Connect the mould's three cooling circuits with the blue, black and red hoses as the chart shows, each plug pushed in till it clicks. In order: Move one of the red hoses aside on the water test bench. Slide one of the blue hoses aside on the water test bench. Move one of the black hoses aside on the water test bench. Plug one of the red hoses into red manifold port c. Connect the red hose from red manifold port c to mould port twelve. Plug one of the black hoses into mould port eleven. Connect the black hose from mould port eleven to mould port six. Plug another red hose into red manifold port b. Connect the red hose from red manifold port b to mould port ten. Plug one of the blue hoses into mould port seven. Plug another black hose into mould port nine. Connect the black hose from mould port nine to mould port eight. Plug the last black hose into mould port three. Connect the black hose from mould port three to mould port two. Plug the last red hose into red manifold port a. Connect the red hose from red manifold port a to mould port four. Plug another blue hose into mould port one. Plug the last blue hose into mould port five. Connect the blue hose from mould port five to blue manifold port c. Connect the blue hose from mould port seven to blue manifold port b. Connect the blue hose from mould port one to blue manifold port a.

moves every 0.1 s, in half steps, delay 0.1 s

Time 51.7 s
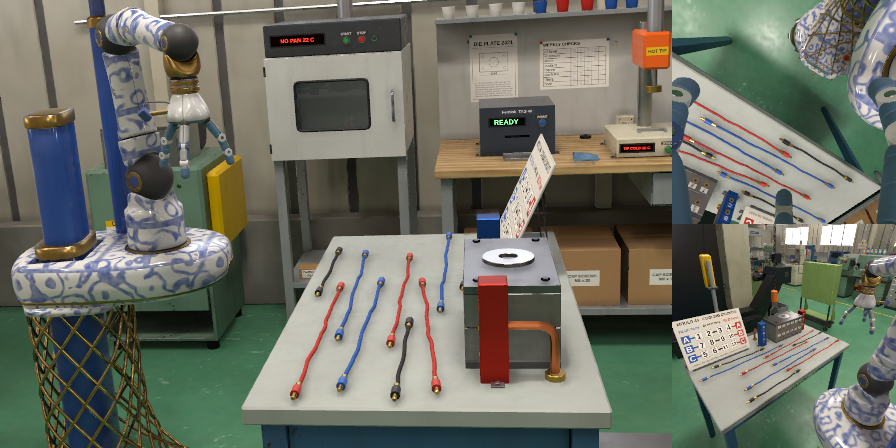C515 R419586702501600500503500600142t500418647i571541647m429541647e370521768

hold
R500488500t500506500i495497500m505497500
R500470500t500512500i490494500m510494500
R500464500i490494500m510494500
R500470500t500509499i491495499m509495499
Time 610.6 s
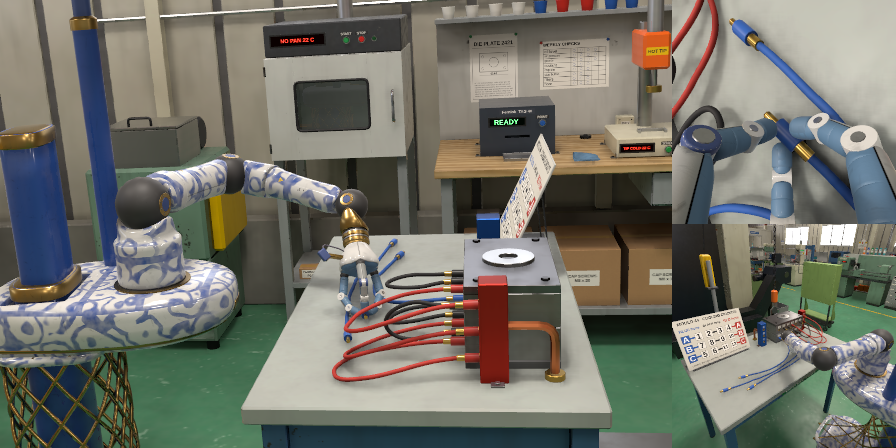C515 R503670695506571430493570571014t500485643i514506644m486506644e425610769

R500502506465500497500
R501500504472498496500m506499498
hold
R499500499497500500500
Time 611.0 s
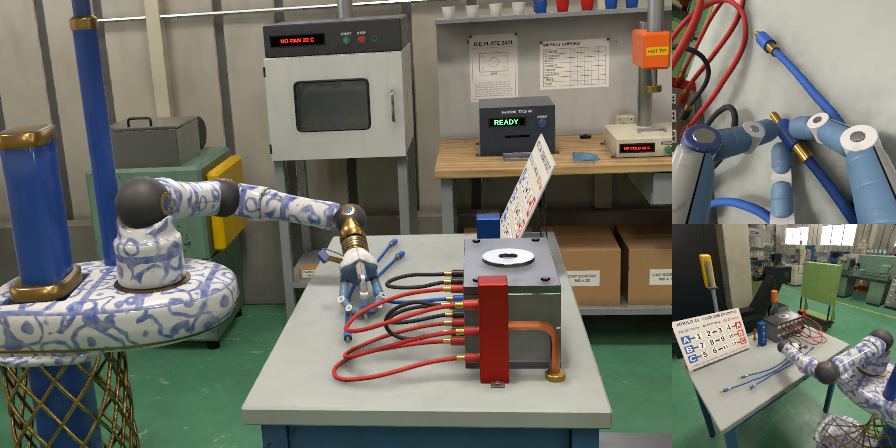C515 R503670695508556418495583556013t500486643i514506644m486505644e420621769

hold
R500500500
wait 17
Rt500496501i499502499m501502499
Rt500488503i507507502m493507502
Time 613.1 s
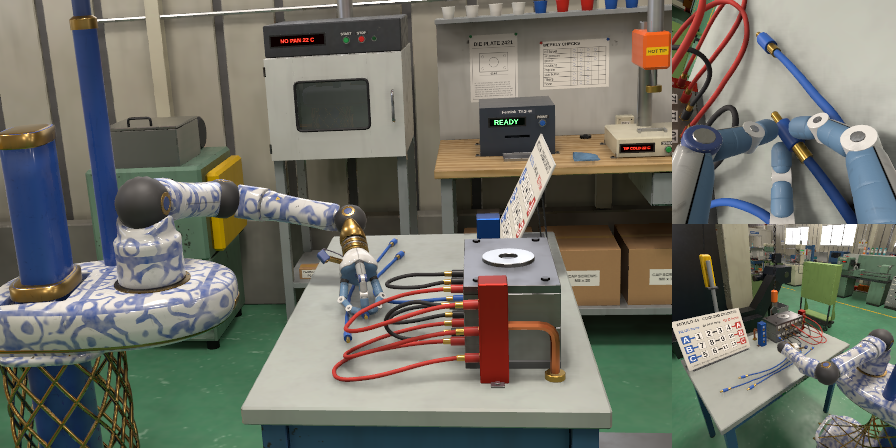C515 R503670695508557418495582556013t500486643i514506644m486505644e421621769

Rt500483503i513510502m487510502
Ri514509502m487509502
Ri513509502
Ri511509502
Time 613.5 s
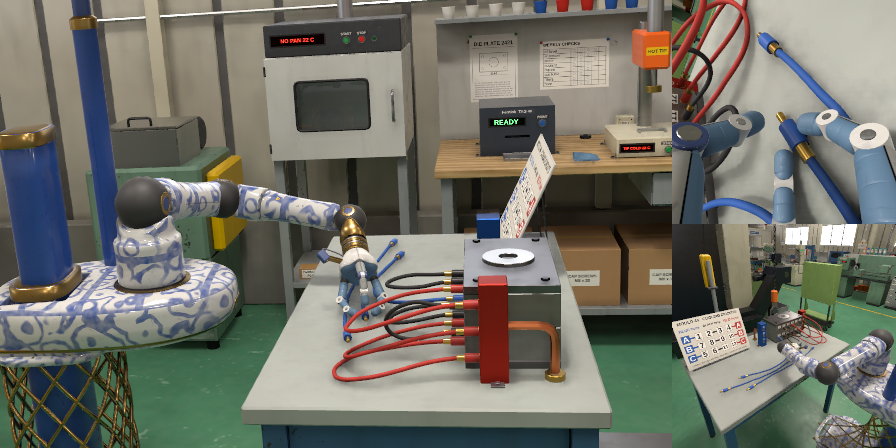C515 R503669695508556418495583556040t500470646i523511645m475514646e421621769

Ri509509501
Ri508509501
Ri506509501m498501501
hold
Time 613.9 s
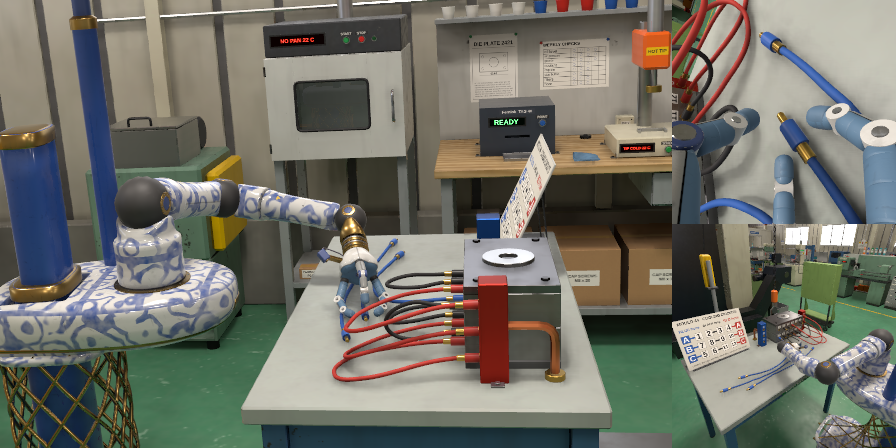C515 R503669695508557418494582556047t500468646i529514646m473516646e421621769

Ri504509502
R500500500
R500482500i503509501
R499466499504500499500i501509501
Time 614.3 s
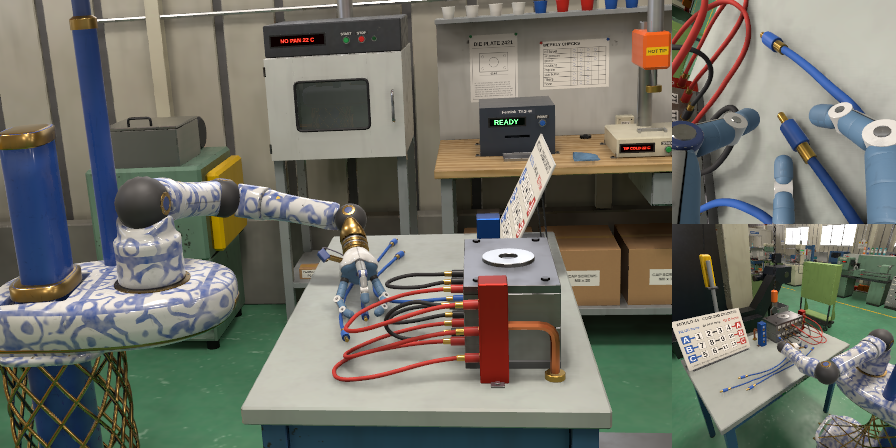C515 R503669695508557418494582556050t500468646i531517647m472516647e421619769

R500468497514500501500i498501500m501500500
R503478497524500502500i496495499
R507488496530500503500i496493499e521436497
R507492496535498503500
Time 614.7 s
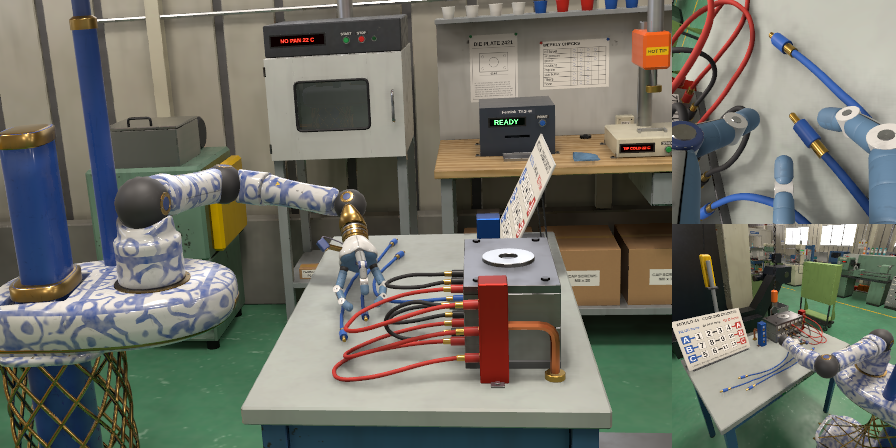C515 R504663695507567426493574567050t500468646i530520647m472516647e424607769

R507494496535498503500
R504494496534500504500
R504494496537500504500e538428470
R506494495537498504500
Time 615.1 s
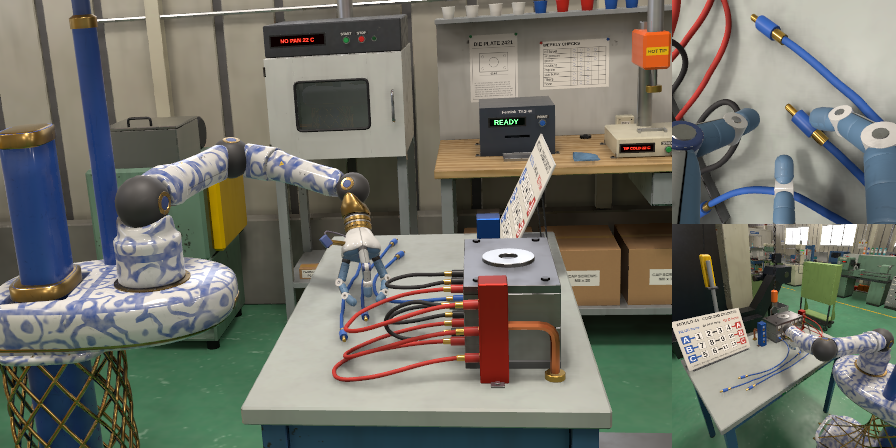C515 R505662695506584446491554584048t500468646i528516647m472516647e432590765

R506496495537498504500
R506496495535500503500
R506494495530500503500
R506494497525498504500e527462464
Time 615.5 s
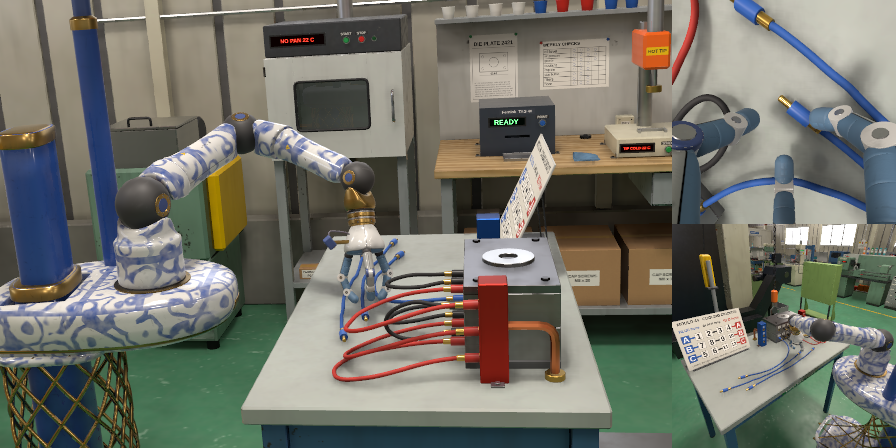C515 R506662694504595470489530595048t500468646i528516647m472516647e440576755

R503496500518500502500
R501498499514500501500
hold
hold
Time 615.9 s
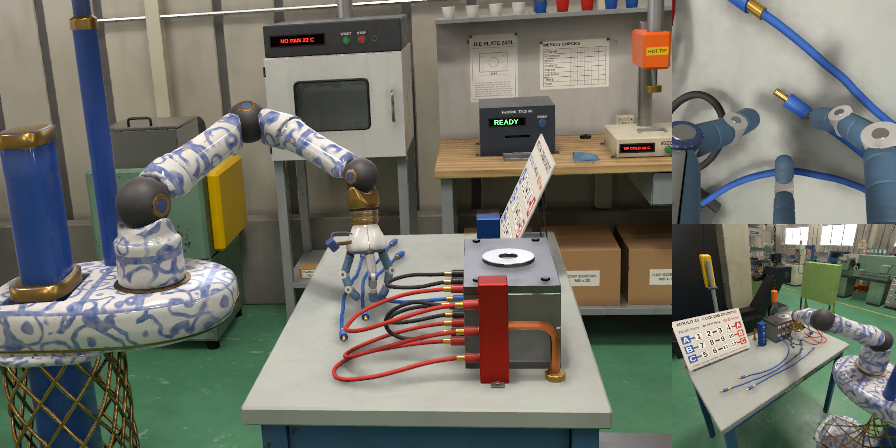C515 R507661694502598482488518598048t500468646i528516647m472516647e443572751

hold
R493510507500504500500
R485520511500506500500
R484528512500506500500
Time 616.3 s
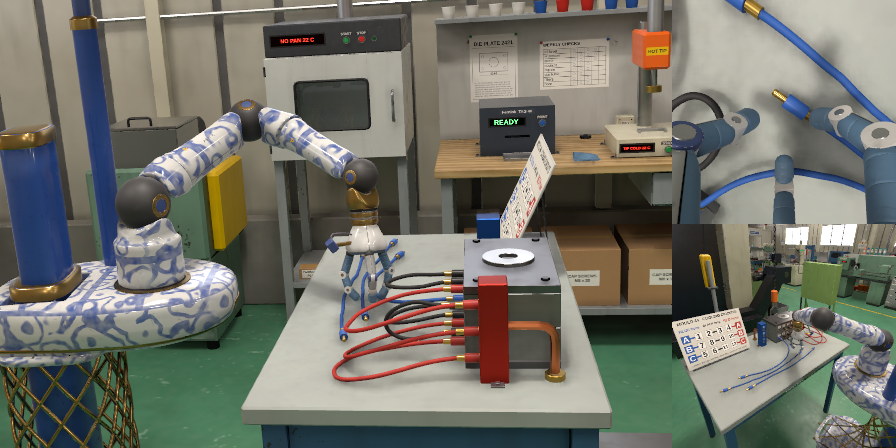C515 R506663695502598483490517598048t500468646i528516647m472516647e442573752

R487530509500506500500e497518511
R491526505e500518508
R497518503
hold
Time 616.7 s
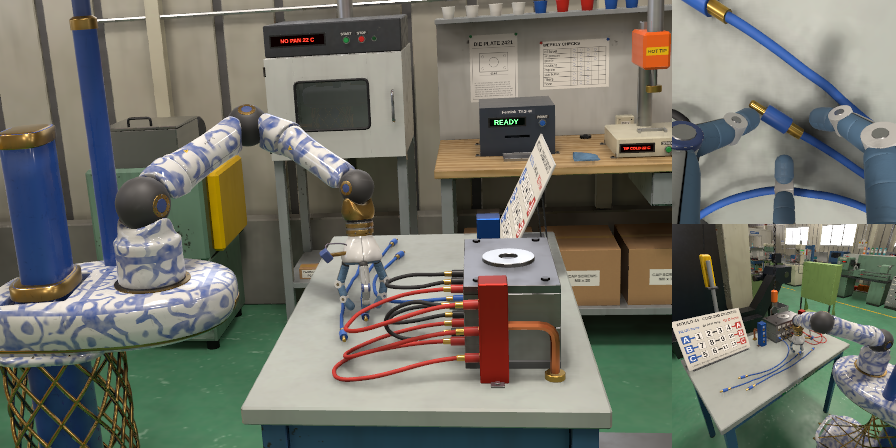C515 R503668697501598483493517598048t500468646i528516647m472516647e442576754

hold
hold
R499500499
R500506497
R500512497
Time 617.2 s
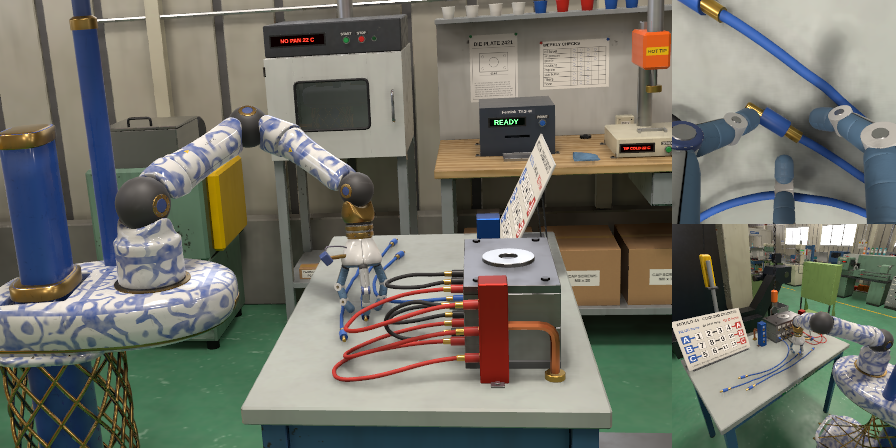C515 R503669697501598483493517598048t500468646i528516647m472516647e443576754

R500510497
R499510499
hold
hold
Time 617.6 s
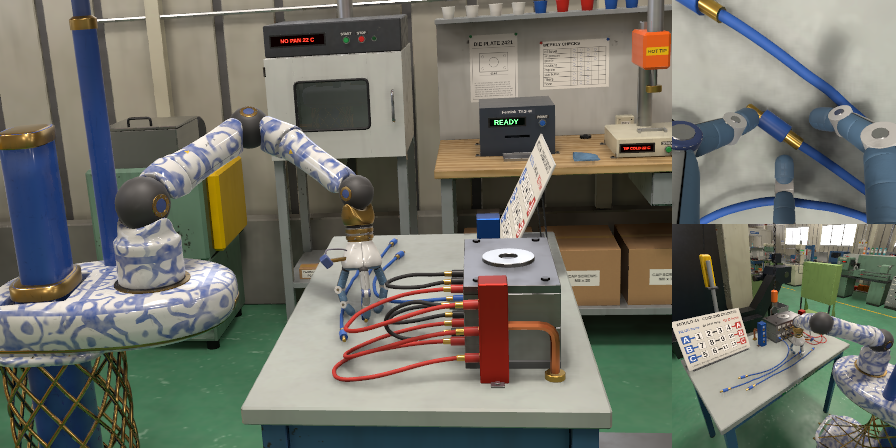C515 R503670697502598482493518598048t500468646i528516647m473516647e443577753

R499506501t500501501
hold
hold
R500508500m499500500
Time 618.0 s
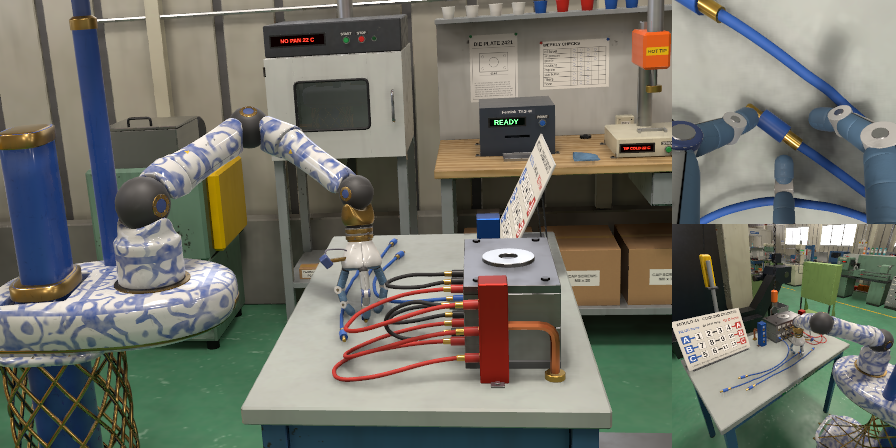C515 R503670697502598482493518598049t500467647i528516646m473516647e443577753

Ri499500500
hold
Rt500502499
Rt500503499
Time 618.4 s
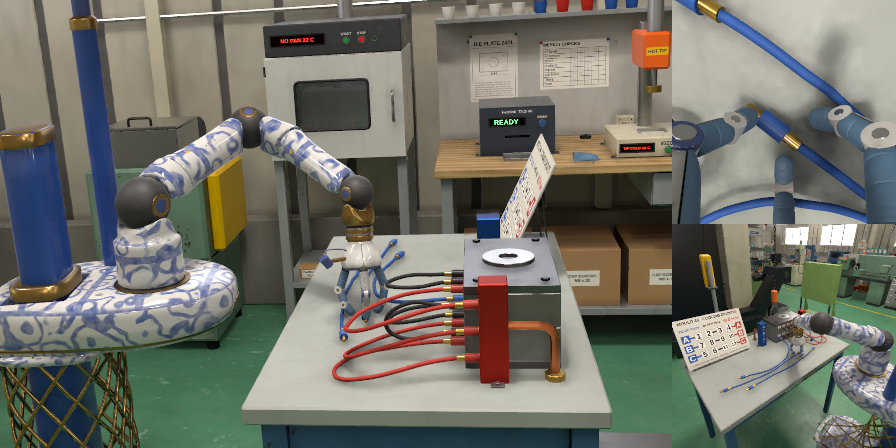C515 R503670697502598482493518598049t500467647i528516646m472516646e443577753

hold
hold
hold
hold
R499506501499500501500t500501500i495497500m504498500
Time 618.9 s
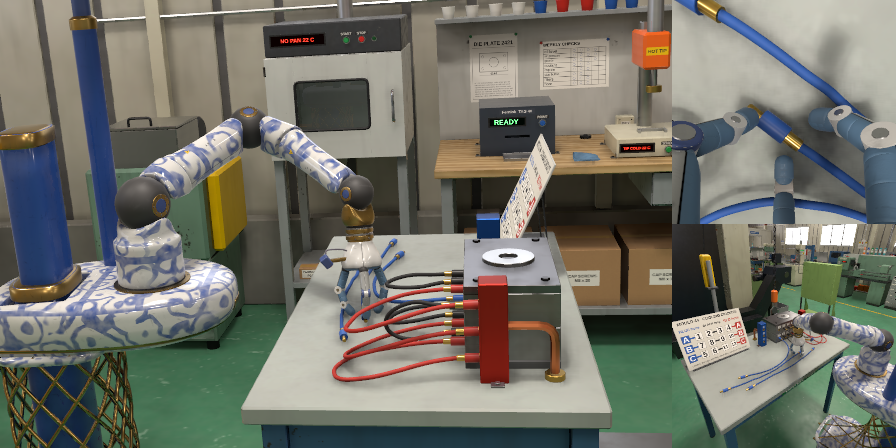C515 R503671697501598483493518598048t500467647i528516646m472516646e443577753

R499506501496500501500t500501500i491495500m509495500
R499506501494500500500t500501500i490494500m510495500
R499506501494500500500t500501500i490494500m510495500
R500506503494500500500t500500499i490494500m510495500
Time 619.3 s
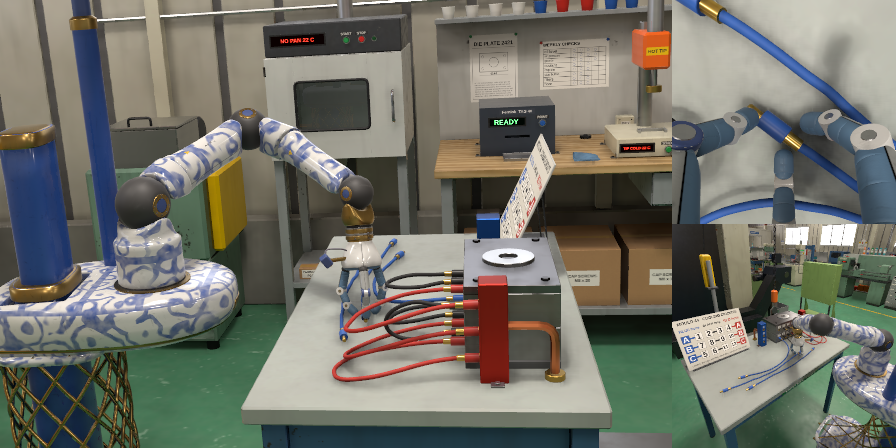C515 R503671697502598479493521597034t500468647i518510646m481511646e442578755

R500504503493500501500t500500499i491495500m509495500
R499504501493500501500t500503499i499500499m500500499
R500504500494500500500t500507499i497499497m502499497
R501504501494500500500t500510498i494497495m505498495
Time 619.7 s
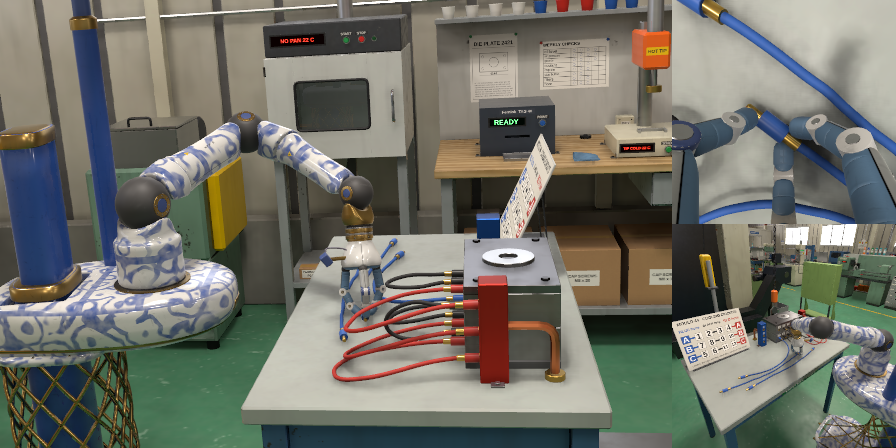C515 R503671697501597474493526596025t500468646i513507645m486508645e440580757

R500502503493500498500
R500500503489500500500t500509498m506497498
R500498503483500499500i494495497
R501498504479500498500
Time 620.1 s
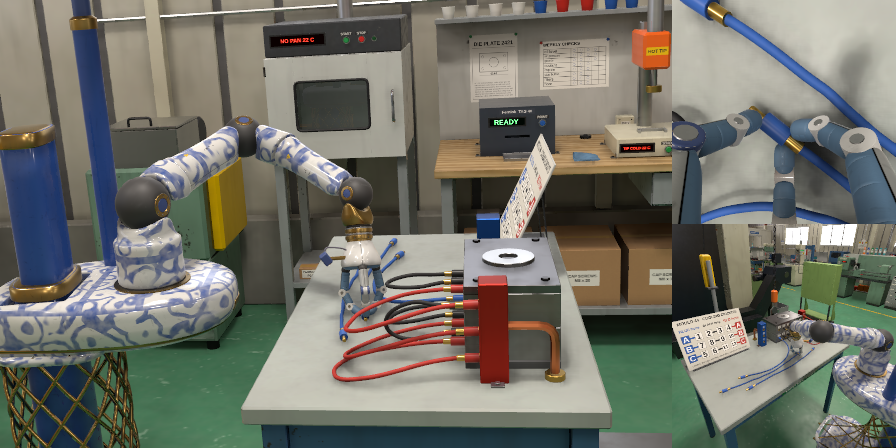C515 R503671697502594466493534594023t500471646i512508645m488508644e437584760

R500496506473500497500t500507498i494494496e467554533
R500496506468500497500
R501498507465500497500
R500500506465500497500
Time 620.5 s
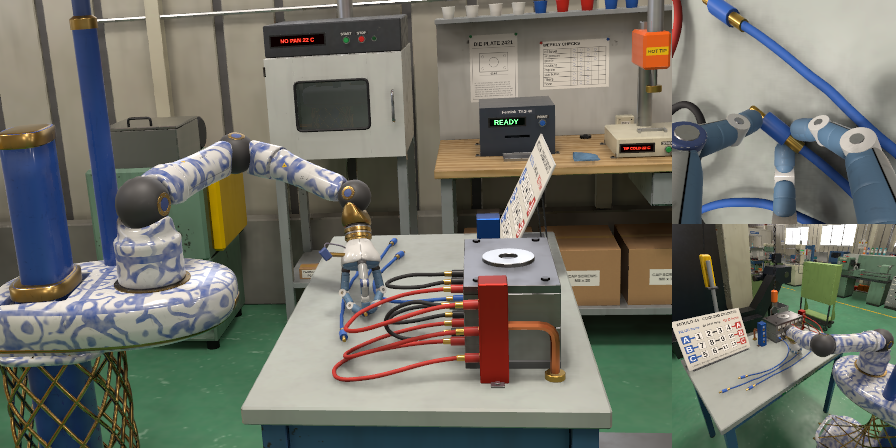C515 R503670698504584445494555583020t500473646i512507644m488507644e430597767

R500500506465500497500i494497497
R500500506465500497500m506498497e470576511
R500500506465500497500i493500498m506499497
R500500506465500497500i494499498m505499498
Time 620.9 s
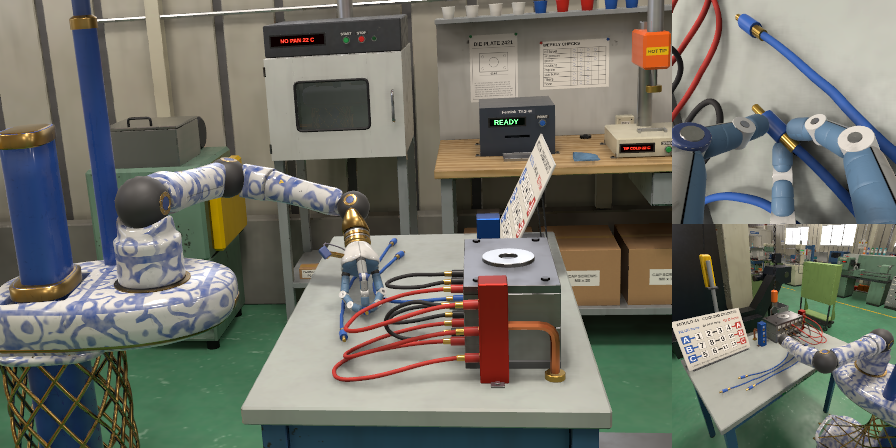C515 R503670699505566425496575566016t500477644i512505644m488505644e423612769

R500500506466500499500
R501498504470500497500m505499498
R500498503476500498500
R499500501486500499500m505499497
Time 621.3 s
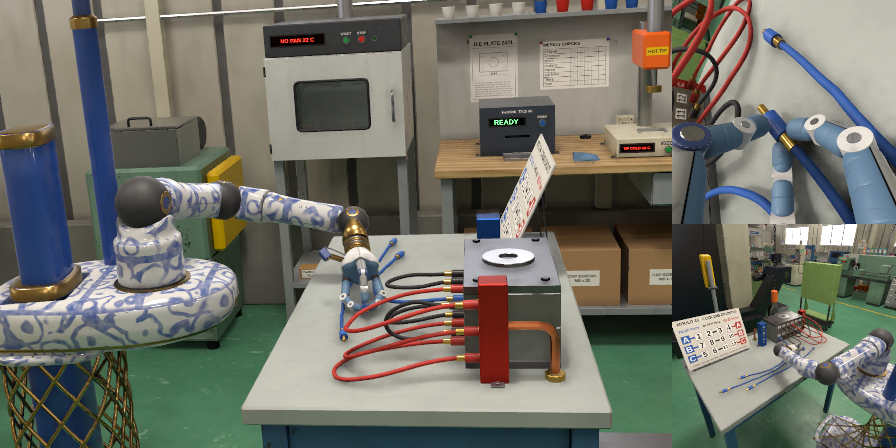C515 R503669699506548412497588548016t500478644i511505644m488505644e420624768

hold
hold
hold
Rm505499498
hold
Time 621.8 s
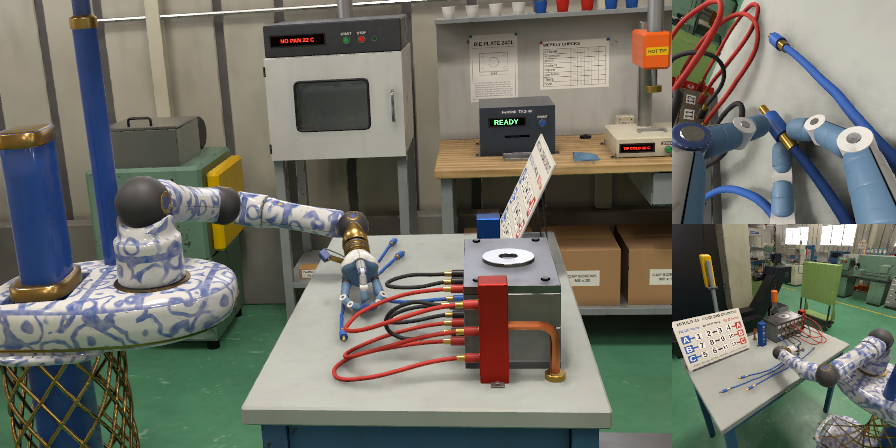C515 R503669699506546411497589546016t500478644i511505644m488505644e420625768

hold
hold
hold
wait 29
R500496500t500503499i492497496m508497496
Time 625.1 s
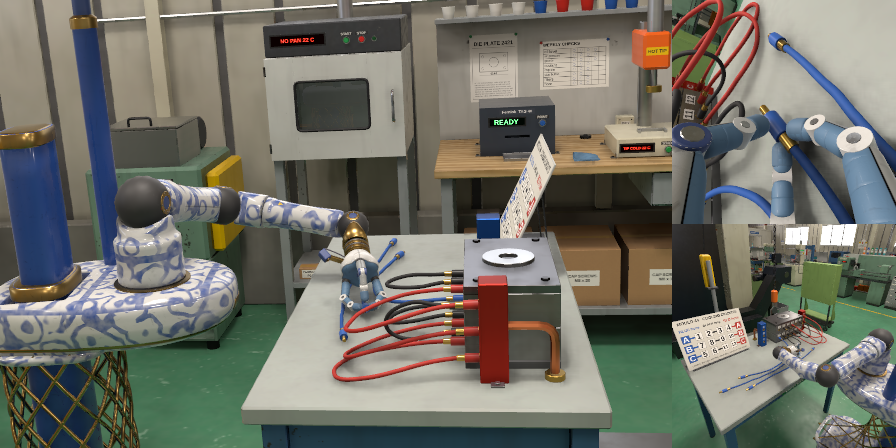C515 R503669699506546412497589546016t500478644i511505644m487505644e420625768

R500494500t500509496i485493490m515493491
R500492500t500512495i482491488m519491488
R500490500t500512495i480491487m521491487
R500486500i479493488
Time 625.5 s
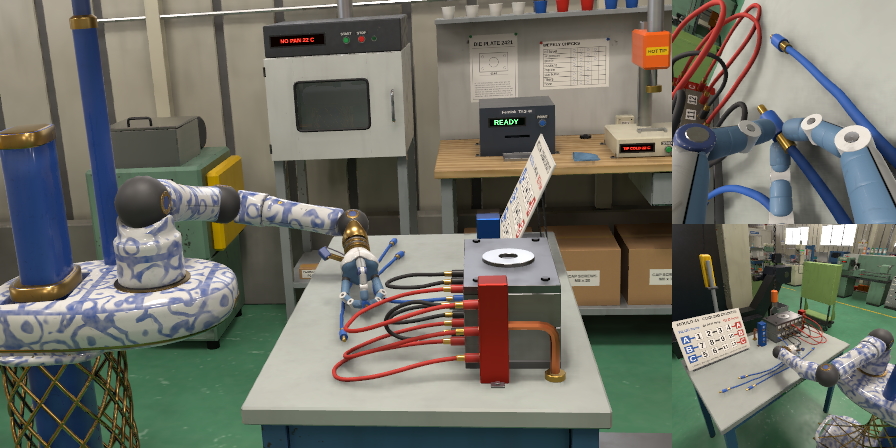C515 R503668699506546412497589546009t500484642i510501643m488503643e420624768

R499482499t500508497m521492488
R499484499501496501500m521492487
R501488499503492500500i479493487m522492487
R501486499506486500500i479494486m522492486
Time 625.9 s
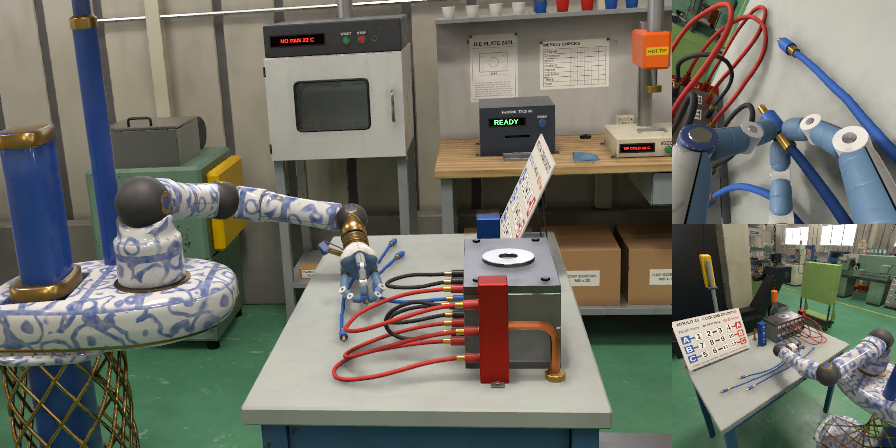C515 R503664699509547412495588547009t500485642i510501643m488503644e419621769

R501482499507482502500
R501476499510478502500e472466514
R503472497514474503500e472454514
R503468497515472505500i478494486e477436513
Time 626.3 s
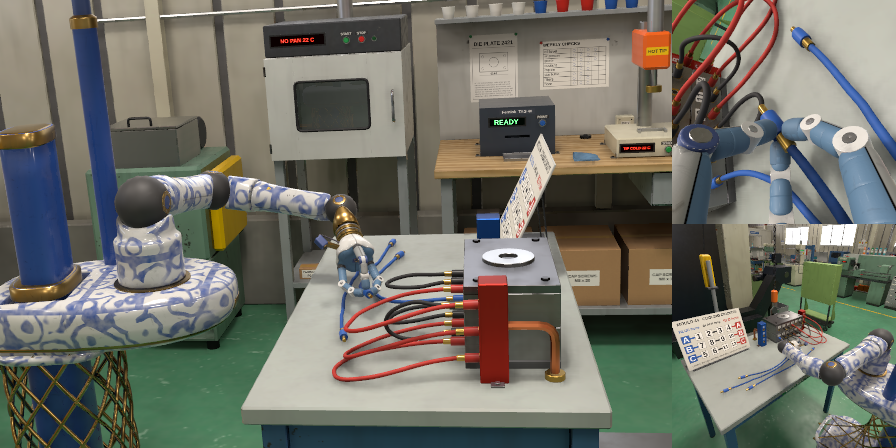C515 R504660699522554419486584553009t500485642i510501643m488503644e413613773

R504466496515470505500
R504466496514468506500
R504466496514468506500i478495486m523493485
R503466494512468508500
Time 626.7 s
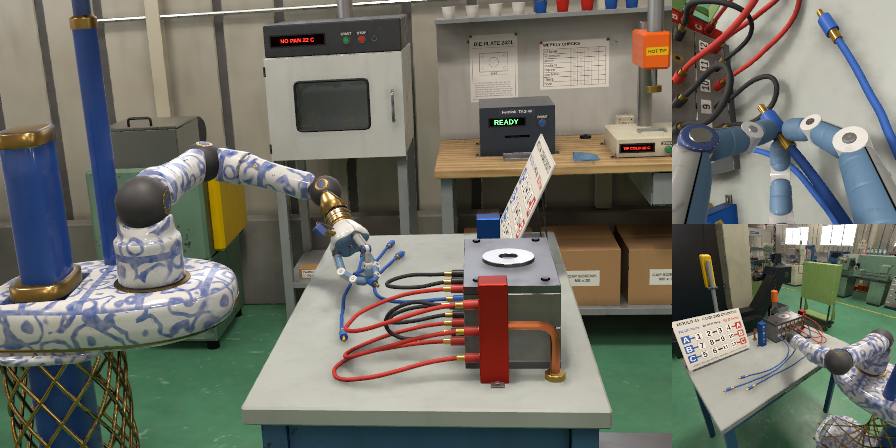C515 R506652699537564433469577556008t500485642i510502643m488503644e411593773

R503466494514468509500
R503466494514468509500
R504466496512468510500
R504466496509468510500t500506497
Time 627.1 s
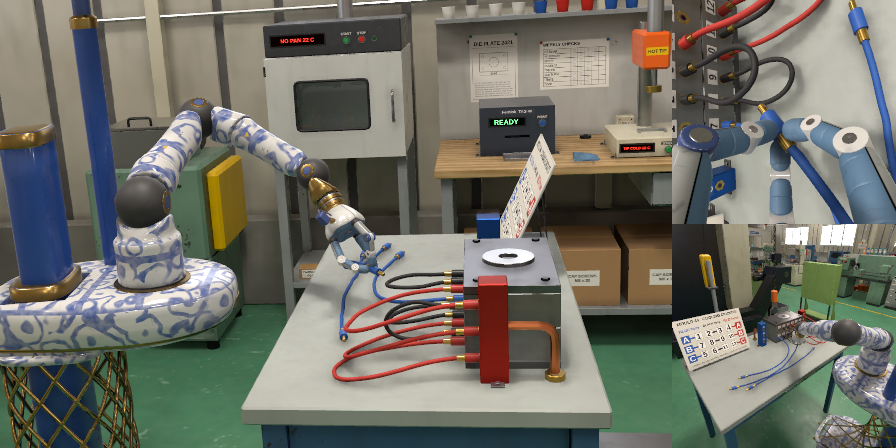C515 R507645698546573450450568553008t500485642i509502643m488503644e413564764

R504466496509466510500m524493485e515372404
R506466495509466510500e513378390
R509466495508466509500e510400390
R510468496505466509500e509418391
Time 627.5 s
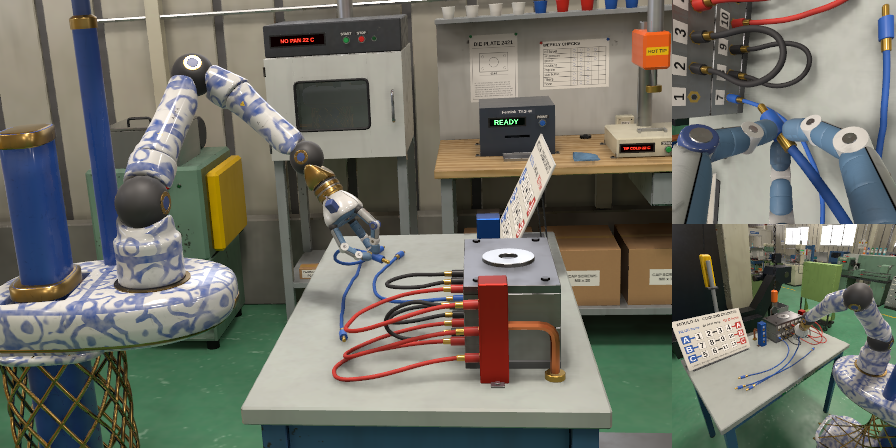C515 R509638698551579467433561542008t500485642i509502643m488503644e415540742

R513474493504464507500i478495486
R522482491504464504500
R527490491504464504500m525493484
R534496490503464503500i477495486
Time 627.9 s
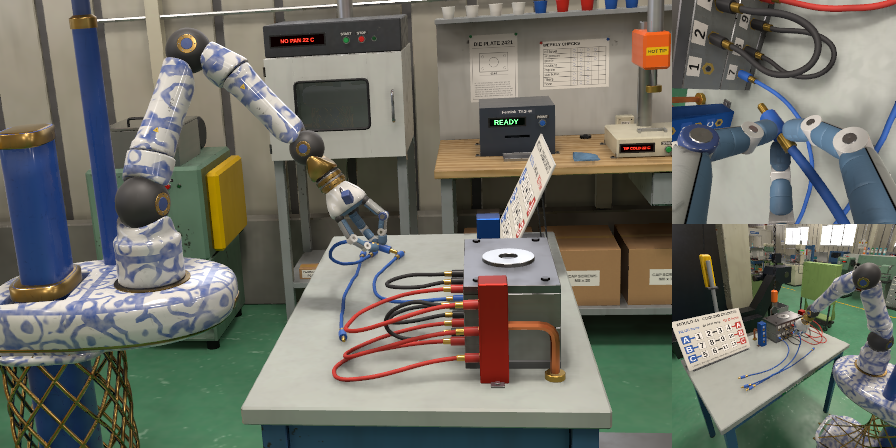C515 R513634697555582483421557523008t500485642i509502643m488503644e420528719

R537498487501466499500
R544498486500470492500m525494484
R551498488501474483500
R547506489501484475500t500505498
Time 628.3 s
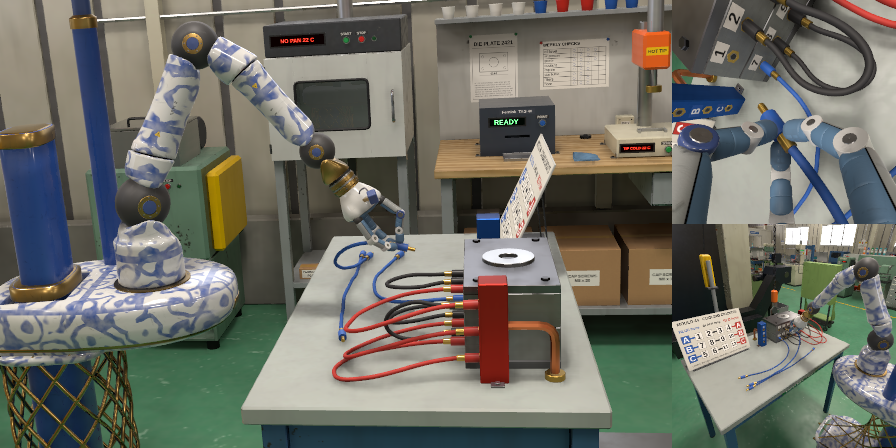C515 R524633694562578495422562505008t500485642i509503644m488503644e427527700

R539514492500496467500i477495485e535518503
R530524497499504466500m526493483e541528544
R524530500499508466500e548538561
R520532495499510466500e551546567
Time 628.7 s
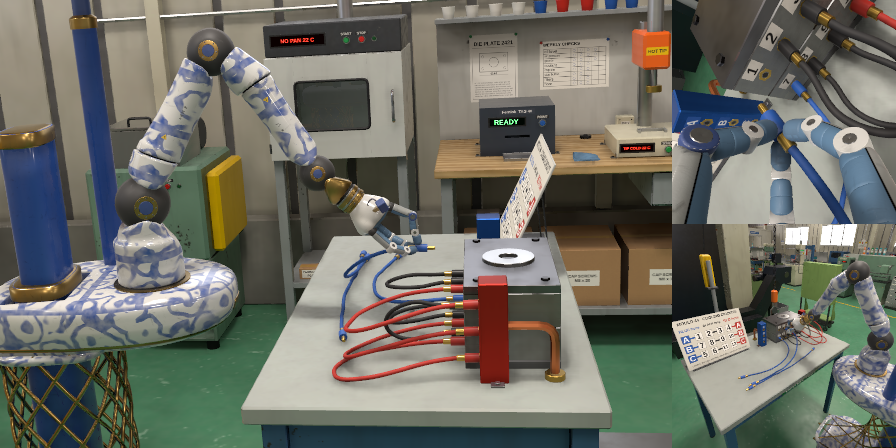C515 R532637693579561494439579504008t500485642i509503644m488504644e436532706

R517532495497510467500e552556572
R516532496495508474500e548560567
R519534497498506480500t500504498e543562561
R520532495499504487500e535556552
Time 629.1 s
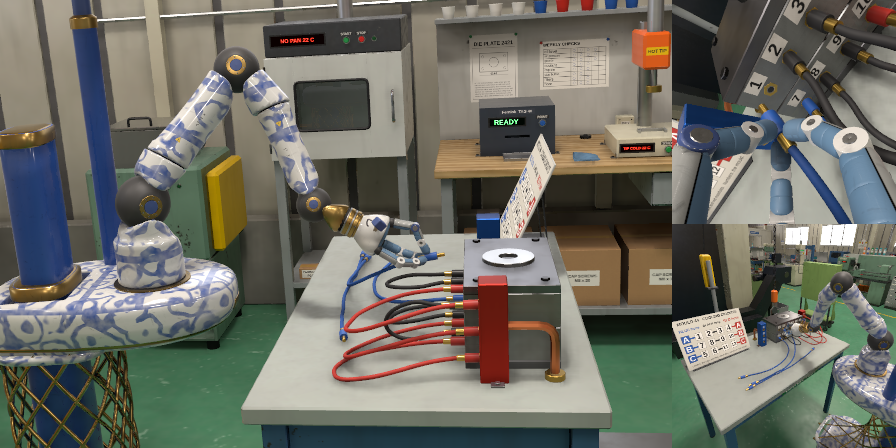C515 R536643692589544489456590506008t500485642i509503644m488504644e446544719

R519526497i476495485e524544541
R511516500t500510495i478490486m523490485e512526525
hold
hold
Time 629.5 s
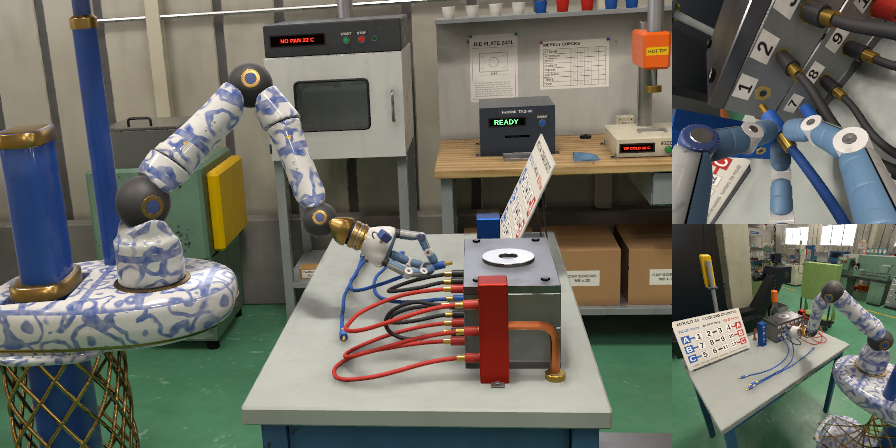C515 R539647692590542488458591506008t500486642i509501644m488503644e449550725

hold
Rm524490485
R501500499t500510495
R503500497501500504500e498498504
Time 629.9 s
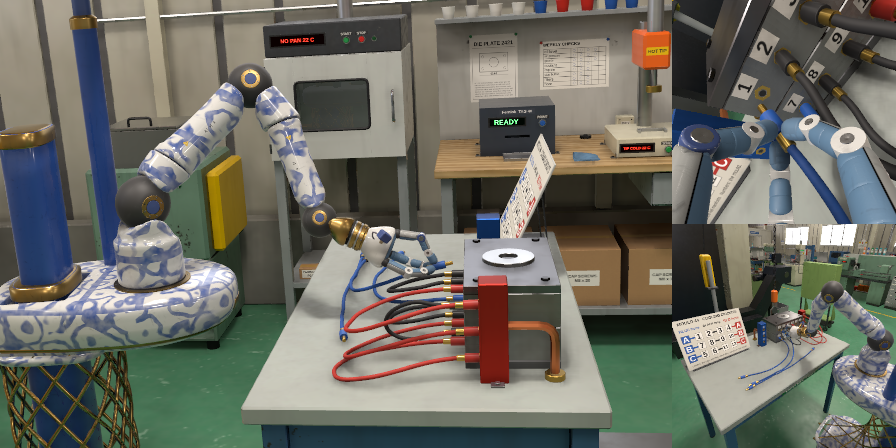C515 R539646692590542488458591506008t500486642i509501644m488502645e449550725

R506498497501500507500i477491485e494496505
R509498498501502510500m525490484e493492501
R509498498501502513500e493488493
R510496496502502514500t500510495e494484484
